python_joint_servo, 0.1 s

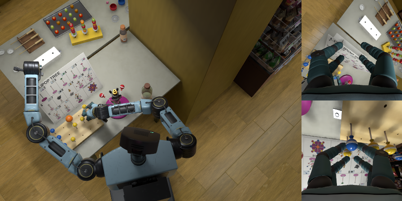R joints 68 -6 -92 77 41 -59 -40, 472 215 111, 43 42 -80, -69 72 0, 21, tips 19 -18 130, 19 19 131, -19 13 129, -19 -12 129. L joints 109 47 -95 57 -98 87 -12, 638 436 353, 33 19 -93, 89 -38 24, 40, tips 19 28 131, 19 -28 131, -19 -27 131, -19 27 131. Torso joints 637. Base. Camera -233 55 1897, 36 -11 -93, -24 -97 3
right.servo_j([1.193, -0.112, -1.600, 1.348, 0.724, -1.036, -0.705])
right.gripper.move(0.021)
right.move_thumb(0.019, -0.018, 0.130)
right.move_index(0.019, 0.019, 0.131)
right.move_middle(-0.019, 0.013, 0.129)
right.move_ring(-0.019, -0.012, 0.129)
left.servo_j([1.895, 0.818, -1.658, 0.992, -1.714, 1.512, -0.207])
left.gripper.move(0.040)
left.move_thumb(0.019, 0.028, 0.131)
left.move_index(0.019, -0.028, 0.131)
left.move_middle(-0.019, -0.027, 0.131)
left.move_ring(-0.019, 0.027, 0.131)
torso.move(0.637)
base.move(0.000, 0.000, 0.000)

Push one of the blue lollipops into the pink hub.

right.servo_j([1.191, -0.114, -1.600, 1.344, 0.724, -1.034, -0.705])
right.gripper.move(0.004)
right.move_thumb(0.019, 0.010, 0.115)
right.move_index(0.019, -0.023, 0.102)
right.move_middle(-0.019, -0.023, 0.103)
right.move_ring(-0.019, 0.023, 0.103)
left.servo_j([1.894, 0.816, -1.658, 0.988, -1.714, 1.511, -0.209])
